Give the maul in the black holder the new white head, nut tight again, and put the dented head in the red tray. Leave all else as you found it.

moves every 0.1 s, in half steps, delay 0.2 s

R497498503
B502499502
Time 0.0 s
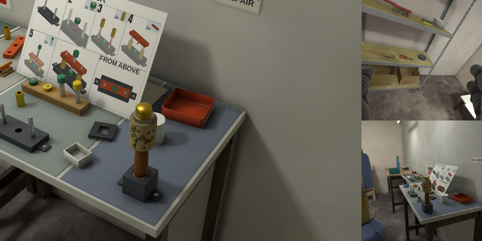C537 R365614325553530420428467440153t500408677i515590678m485590678e285494356

R499496502 B508496506
B516492511
B524488517
B531484524
B538481529
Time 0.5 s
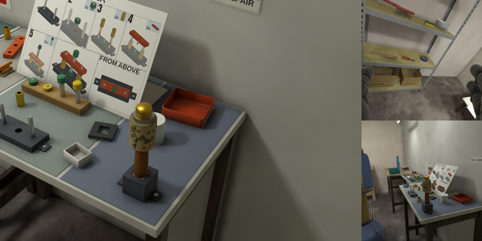C537 R369613326554530421429467438153t500408677i515590678m485590678e289494355

B545478534
B551475538
B555473541
B559472544
B562471546
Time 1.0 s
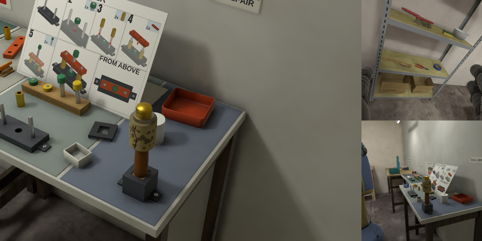C537 R401614332563530429437467430153t500408677i515590678m485590678e314494352

B564469548
R497498503 B565469548
B564470547
B562471546
B560471544
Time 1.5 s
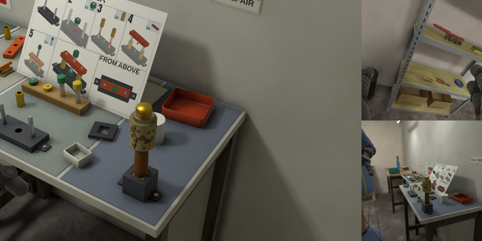C537 R443614348574530440449467420153t500408677i515590678m485590678e353494352

B556473542
B551475538
B545478534
B539481529
B532484524
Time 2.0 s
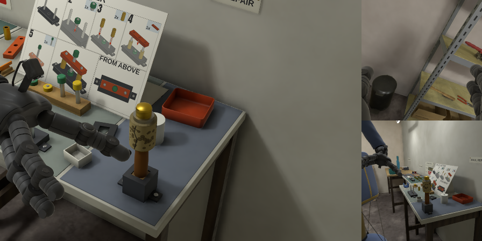C537 R478614367582530452462467414153t500408677i515590678m485590678e389494359

B525488518
B517492512
B508496506
hold
hold
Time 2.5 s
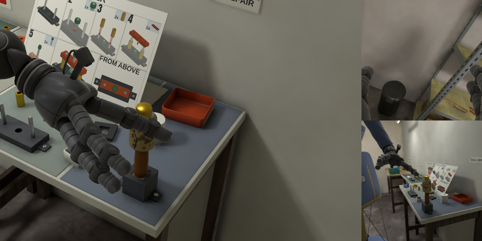C537 R493614378586530458468467411153t500408677i515590678m485590678e407494364

hold
hold
hold
hold
hold
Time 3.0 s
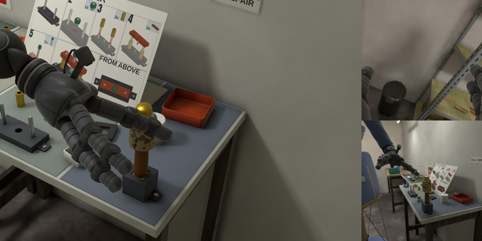C537 R493614378586530458468467411153t500408677i515590678m485590678e408494365

R496496514507506505500t500506500i500494500m500494500e482494497
R497496529515510511500t500512500i500488500m500488500e464486494
R495494543524514514500t500511500i500489500m500489500e477486477
R495494548527516518500t500509499i500490499m500490499e506490459
R499496549528518520500t500507499i500490499m500490499e525496450
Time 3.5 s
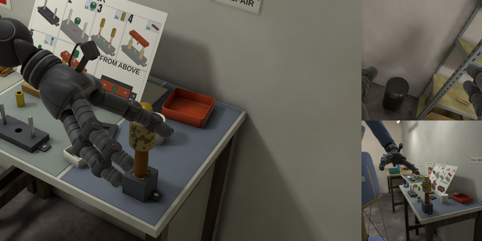C537 R493614382582536456465471411141t500417677i515581679m485581679e404493364

R499496549529518523500t500506500i500489500m500489500e531500450
R499494549528518522500t500506500i500488500m500488500e547506448
R497494549528518522500t500507500i500488500m500488500e561512447
R497496549527516524500t500508500i500488500m500488500e560514454
R497494549527516524500t500508500i500488500m500488500e551512461
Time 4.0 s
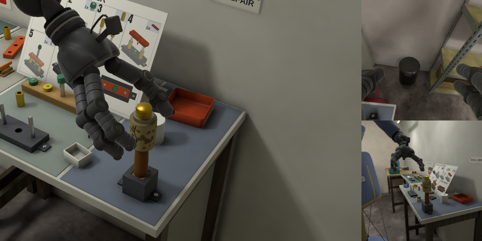C537 R492614395566561456454486412114t500428677i515564678m485564678e409492354

R496494550527516524500t500508500i500488500m500488500e548514463
R497496549527516524500t500509500i500488500m500488500e549518464
R500496548527516524500t500509500i500488500m500488500e554520464
R499496549526514526500t500510500i500488500m500488500e558522465
R499496549528514527500t500509500i500488500m500488500e558526464
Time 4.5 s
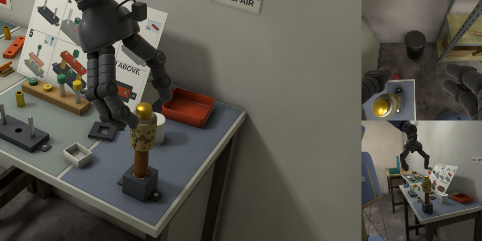C537 R492614408544583465443496418083t500441677i515546678m485546678e421495344

R497496549528514527500t500511500i500495500m500495500
R497498549526512526500t500512500i500495500m500495500
R497498549526512526500t500512500
R497500549526512526500t500503500i500499500m500499500
R498498547526510526500t500507499i500493499m500493499
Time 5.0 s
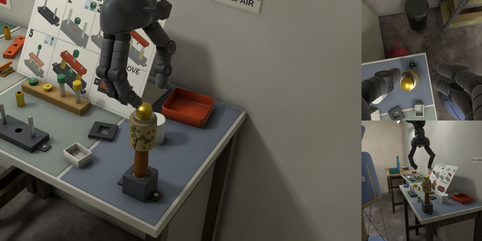C537 R491614419522596481434500425058t500455677i515535678m485535678e435501335

R498498536521506522500t500504500i500499500m500499500
R498498525515504515500t500507499i500496499m500496499
R496498514t500514497i500491498m500491498
Rt500501500i500502500m500502500
hold
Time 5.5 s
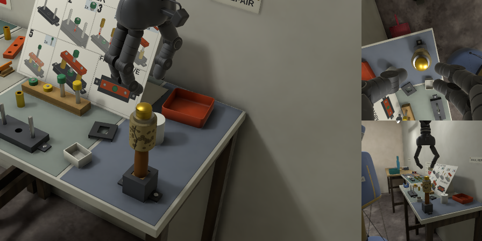C537 R491614430500600499428500430041t500466676i515530677m485530677e449510327

hold
hold
hold
R496496500
R495496502
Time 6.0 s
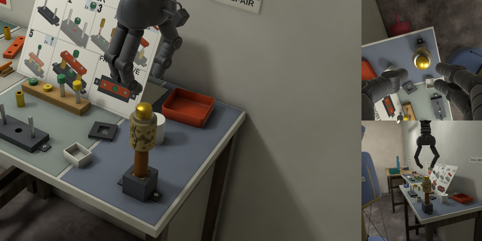C537 R491614430500600500428500430043t500466676i515532678m485532678e450511326

R495496502
hold
hold
R498504499500510500500
R498510499500520500500
R500516500500528500500
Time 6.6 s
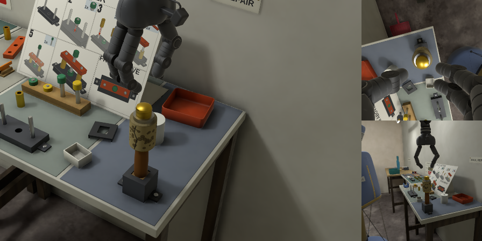C537 R491614431500600500428500431043t500466676i515532678m485532678e450511326

R500516500500530500500e520514498
R498514499500526500500e517512496
R496510498500526500500e515514495
R496504500500552500500e522520494
R498500499500584500500
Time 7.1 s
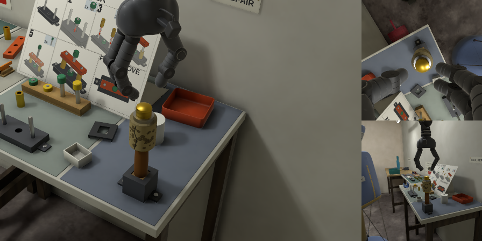C537 R491618430500600500414500449043t500466676i515532678m485532678e453514325

R498498499500600500500e531526493
R498500499500602500500
R496498500500602500500e526524495
R496498500500602500500
R496496500500602500500
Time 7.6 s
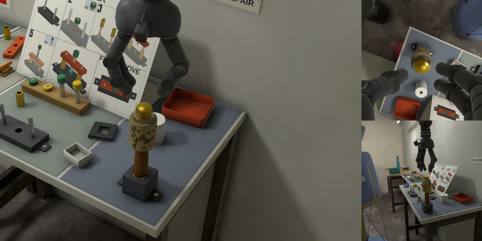C537 R491619430500600500403500524043t500466676i515532678m485532678e460519324

R496498500500602500500e523524497
R496498500500602500500
R496498500500602500500e520520498
R496498500500598500500
R496496500500594500500e500498500
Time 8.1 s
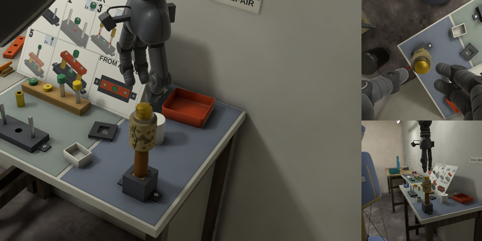C537 R491619430500600500460500592043t500466676i515532678m485532678e465525322

R496498500500592500500e493492501
R495496502500596500500
R495498502500598500500e518520499
R499500502500596500500e506510500
R497498503501592498500e493492501
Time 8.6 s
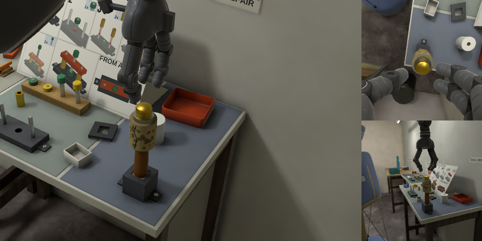C537 R490618430500600500544500590043t500466676i515532678m485532678e466526322

R495496502501568498500
R495496502500532500500
hold
R497498501500500500500
hold
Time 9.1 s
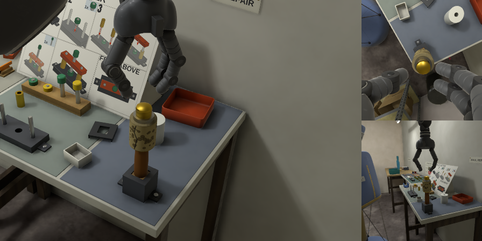C537 R490619430500600500586500552043t500466676i515532678m485532678e467526322

hold
R497502501t500502500i500499500m500499500e496498500
R499510502t500509498i500494499m500494499e493494501
R498522499t500503500i500498500m500498500e493492501
R498534499t500510497i500492498m500492498e501500498
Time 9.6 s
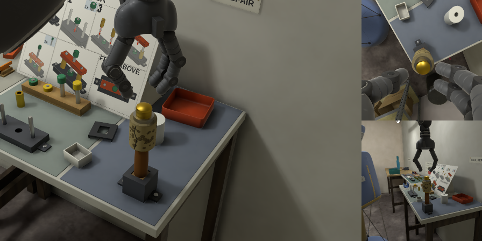C537 R491620430500600500586500552042t500467676i515531678m485531678e466526322

R498540499t500497501i500501501m500501501e512512498
R498538499i500502501m500502501
R497526501
R496516500
R497506501
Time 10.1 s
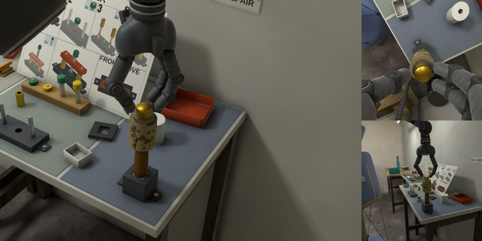C537 R491629430500600500585500552036t500470676i515529678m485529678e467526323

R497502501
hold
hold
Ri500499500m500499500
R498500499t500508500i500491500m500491500
Rt500511500i500488500m500488500
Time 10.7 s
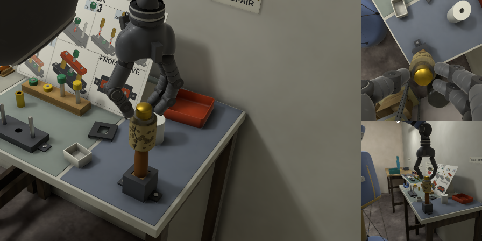C537 R491631430500600500585500552038t500469676i515529678m485529678e468528322

R497500501t500511500i500489500m500489500
Rt500506498i500495498m500496498
Rt500517493i500488495m500488495
Rt500527487i500480491m500480491
R497498501500492500500t500527486i500478491m500478491
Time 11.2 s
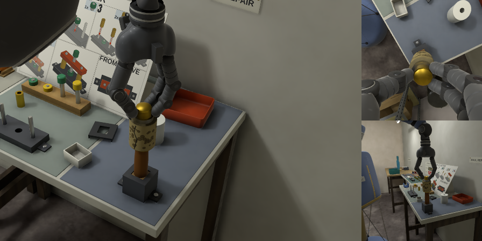C537 R491631430500600500585500552023t500476677i515522678m485522678e468528322

R498498499500480500500t500530486i500475490m500475490
R496498498500468500500t500529486e495494502
R496496500500458500500
R496496500497444501500
R498496499497430501500e488488508
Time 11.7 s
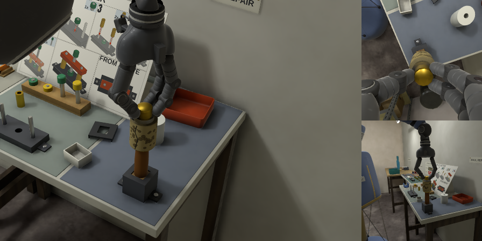C537 R491631429501600501576499565021t500478676i515522678m485522678e467527322

R497496501497414501500
R498496499497404501500e479480509
R498496499497400501500
R498496499497400501500e478476512
R497496501497398501500
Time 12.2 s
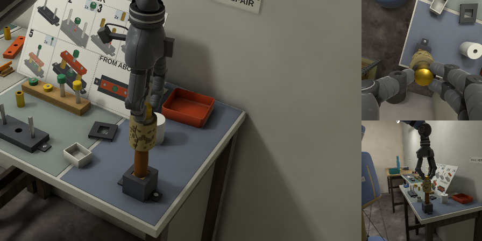C537 R491631429501600501514499599021t500478676i515522678m485522678e463523322

R499496502498396499500e473474519
R499496502496394498500
R497494501496394498500e469474522
R499494502496394498500
R499494502498394499500e467472521
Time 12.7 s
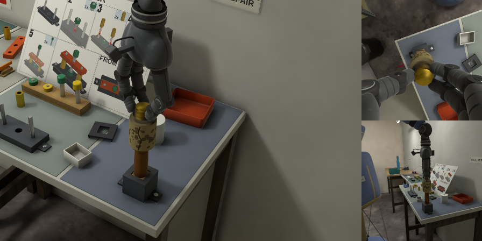C537 R491631430499600501429499570021t500478676i515522678m485522678e457517324

R497494501499396497500
R497494501499394497500e463472521
R497494501499394497500
R497494503499394497500e461474525
R497494503500394496500
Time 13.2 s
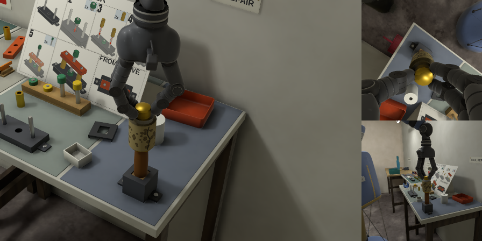C537 R492631430498600500401498483021t500478676i515522678m485522678e449510328

R497494503502394496500e460474523
R497492501501392498500
R497492501501392498500
R497492503501394498500
R495492502501398498500e484490508
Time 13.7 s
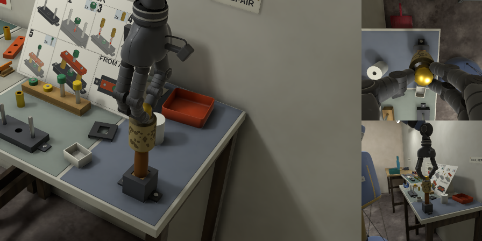C537 R491631430499600499457499410021t500478676i515522678m485521678e438503335

R496492500503398499500e497498497
R496492500503398499500e503500493
R496492500503398499500e502502494
R496492500501400498500t500528487i500474489m500475489e505502493
R496492500500400500500e505502493
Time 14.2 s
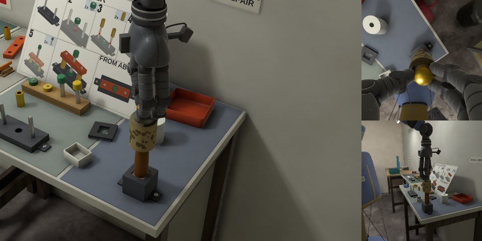C537 R491631430500600499546499411021t500478676i515522678m485521678e434501338

R496492500502398501500e507502494
R496494500502408501500e505502493
R496494498500444500500
R496492500500478500500
hold
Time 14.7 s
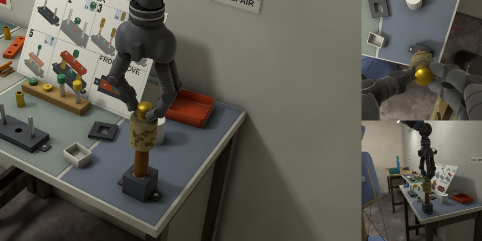C537 R491631430501600500596499470021t500478676i515522678m485521678e433500337

hold
R497494501501504503500t500523490i500479491m500480491e522512490
R497494501501506503500t500509497i500492497m500492497e532518485
R497494501501512503500t500499500i500501500m500501500e541522480
R497494501500524500500t500498500i500502500m500502500e552530474
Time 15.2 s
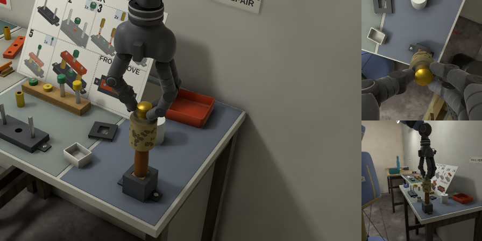C537 R491630430501600500598499478021t500478676i515522678m485522678e433500337

R497494501500556500500t500497500i500503500m500503500e572546467
R497498501500586500500t500497500i500504500m500504500
R499500502500602500500
R498498504500604500500t500498499
R497498503500604500500t500500499
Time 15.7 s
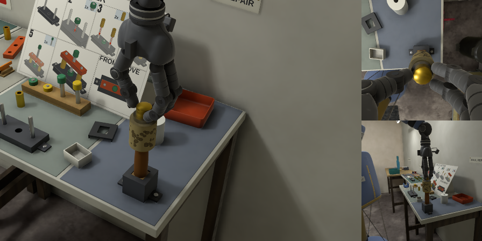C537 R491630430500600500577500436030t500473676i515526679m485525678e447508329

R497498501500606500500i500501500m500501500
R497500501500606500500t500500501e535528493
R499498502500604500500t500499501
R499498502500604500500e530528495
R497498501500606500500
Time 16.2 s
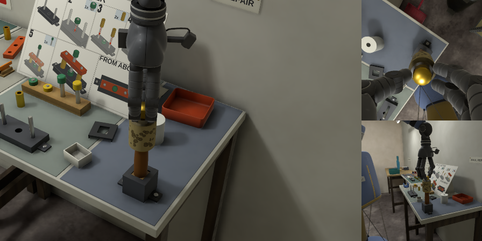C537 R491630430500600500493500400033t500472676i515528679m485527679e456516326

R498500499500606500500e528528494
R498498499500604500500
R497498501500602500500
R497498501500600500500e526526495
R498498499500600500500
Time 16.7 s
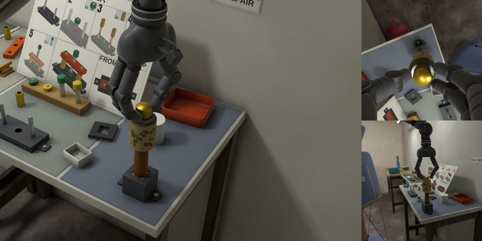C537 R492630430500600500420500439034t500472676i515528679m485528679e463522324

R496498498500600500500e521522496
R496498498500600500500
R496498500500600500500
R496498500500602500500e520524498
R496498500500602500500
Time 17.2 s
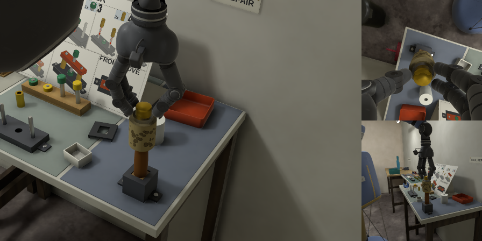C537 R492630429500600500406500534034t500472676i515528679m485528679e469528322

R496498500500600500500e518520499
R498498499500600500500
R496498500500598500500e515520500
R496500500500596500500e497498501
R495498502500594500500e491490501
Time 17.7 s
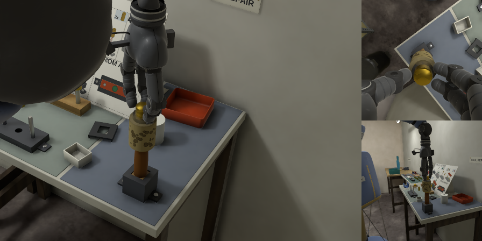C537 R491630429500600500460500592034t500472676i515528679m485528679e473534321

R495494502500596500500
R496498500500598500500e516520498
R498500499500598500500e505506498
R495498502500596500500e491490501
R494496504500582500500
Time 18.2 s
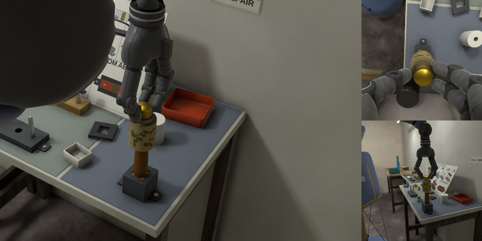C537 R491631429500600500552500585034t500472676i515528679m485528679e474535322

R495496502500548500500
Re503504497
hold
R497498501501500498500
R497498501
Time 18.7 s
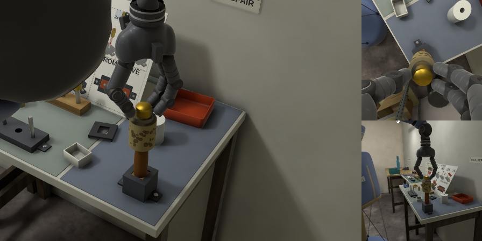C537 R491631429500600500585500552034t500472676i515528679m485528679e473534322

R497498501500500500500
Rt500505500i500494499m500494499
R497498501500498500500t500510500e495494502
R498498499500492500500t500505500i500494500m500494500e489486500
R497496501500486500500t500499500i500495500m500495500
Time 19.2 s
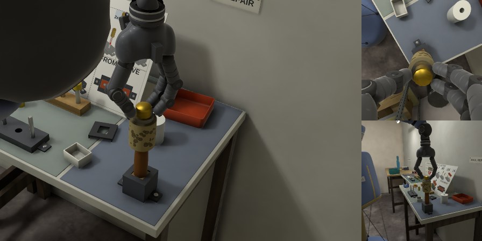C537 R491631430500600500585500552029t500474676i515525678m485525678e473533322

R497496501500472500500t500508497i500494498m500494498
R497498501500440500500t500521492i500486495m500487495
R498496499501414498500t500532485i500479491m500480491e485484500
R498496499501402498500t500531485i500477491m500478491
R498496499498400499500t500531485i500476490m500476490e481480505
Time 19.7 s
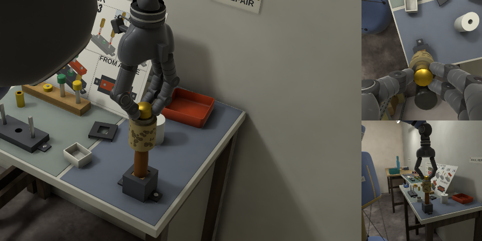C537 R491631429500600500565500576021t500478676i515522678m485522678e471531322

R500494500497398501500t500530485
R499494502497398501500e481478509
R497494501498398499500
R497494501498398499500e478476510
R497494501498400499500
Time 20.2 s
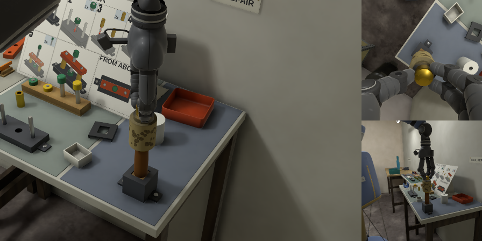C537 R492631429500600501489499599021t500479676i515522678m485522678e466525322

R499494502498398499500e474474515
R499494502498396499500
R497492501498394499500e470474516
R497492501499394497500e470474514
R497492501499394497500e470472516
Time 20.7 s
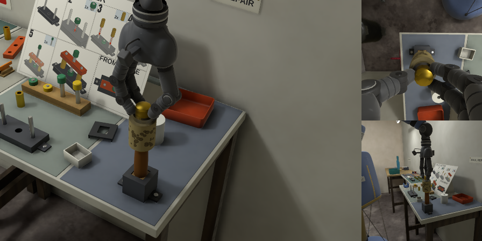C537 R492631429499600500410499543020t500479676i515522678m485521678e459519324

R497492503501394498500e470474516
R497492503501394498500e468474515
R497492503501394498500e467476517
R497492503501396498500e467476517
R497492503501396498500e467476517
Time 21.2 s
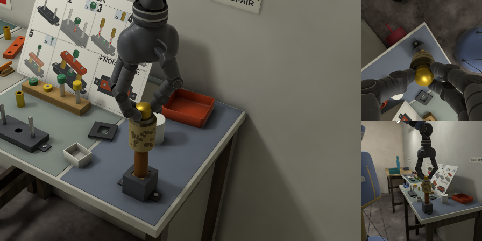C537 R492631430499600500413499451020t500479676i515522678m485521678e451512328

R496492500501394498500e467476517
R496492500500394500500e464478518
R496492500500394500500e464478520
R496492500500394500500e464478518
R496490500501394498500e466480519
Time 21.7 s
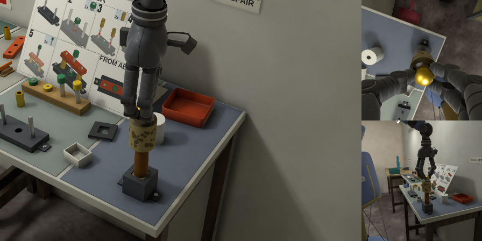C537 R491631430499600499479499402020t500479676i515522678m485521678e441505333

R496492500501396498500i500475489e476488512
R496492500500398500500e490496504
R496492498500400500500e502500501
R498492499500400500500e505502498
R496492500500406500500e505502498
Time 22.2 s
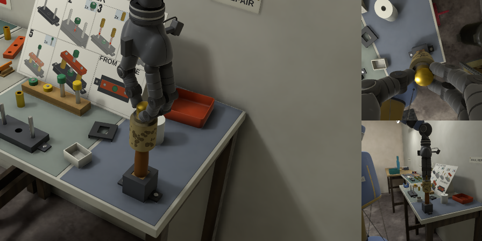C537 R491630430500600499573499432020t500479676i515522678m485521678e433501337

R496492500499438502500e504504500
hold
R497494501500496500500
hold
hold
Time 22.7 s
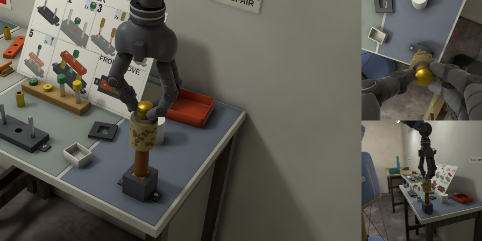C537 R491630430500600500598500480020t500479676i515522678m485521678e433501336

R497492501500504500500t500524489i500479492m500481493e512506498
R497492501500506500500t500509497i500492498m500493498e523512492
R497494501500512500500t500499500i500501500m500501500e535518484
R497494501500524500500t500498500i500502500m500502500e550530479
R497494501500554500500t500497499i500503499m500503499e571544471
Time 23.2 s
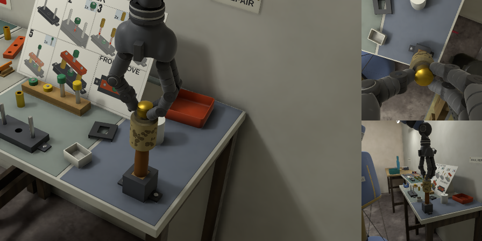C537 R491630430501600500597500477021t500478676i515522678m485522678e435501335

R497496501499586502500t500497499i500504499m500503499
R499500502499602502500i500504500
R498498504500604500500t500498500i500502500
R497498503500604500500
R497498501500606500500e534530492
